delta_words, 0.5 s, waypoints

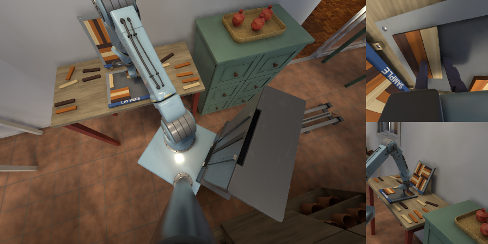R -329 646 617, -5 98 17, 28 18 -94, 30. Camera 685, 0 93 37, 100 0 0

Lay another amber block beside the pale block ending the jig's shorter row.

R right 20 up 26 away 1 tipnear 1
